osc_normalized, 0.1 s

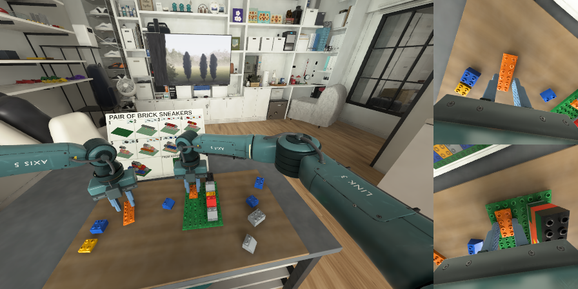R 526 15 34, 0 0 -100, -4 -100 0, 28. L 475 237 51, 1 0 -100, 32 -95 0, 30. Base. Camera 117 -14 463, 86 -13 -50, -15 -99 0

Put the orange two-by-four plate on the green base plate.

[0.000, 0.002, 0.007, 0.000, 0.000, 0.000, 0.21, 0.004, 0.001, -0.034, 0.000, 0.000, 0.000, 0.46, 0.000, 0.000, 0.000]
